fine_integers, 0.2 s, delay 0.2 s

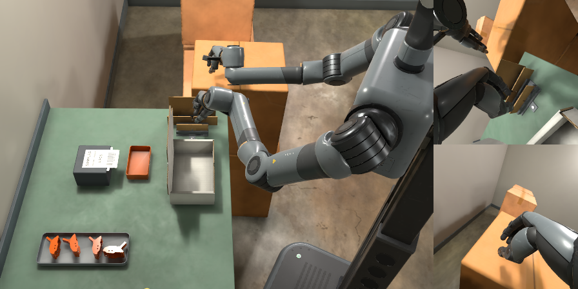R 698 -303 136, 32 0 -95, 45 -88 16, 15, tips 17 31 123, 25 62 125, 6 62 124, -13 40 66. L 632 -76 108, 41 22 -89, -36 93 6, 15, tips 17 -31 124, 25 -63 125, 6 -63 125, -13 -40 67. Base. Camera 83 944 1332, 27 -58 -77, -89 -45 3
69841,-30340,13629,29249,7480,4821,1518,1703,3070,12321,2489,6229,12459,560,6248,12417,-1313,4042,6643,63193,-7611,10819,-4675,26369,2004,1549,1667,-3071,12383,2494,-6280,12454,560,-6261,12469,-1310,-4018,6672,0,0,0

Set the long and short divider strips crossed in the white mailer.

69838,-30341,13651,29247,7483,4823,1543,1710,3048,12325,2471,6238,12458,560,6256,12414,-1310,4022,6604,63406,-8425,8207,-6620,27437,1102,1527,1633,-3093,12366,2445,-6303,12458,560,-6302,12474,-1317,-4053,6708,0,0,0
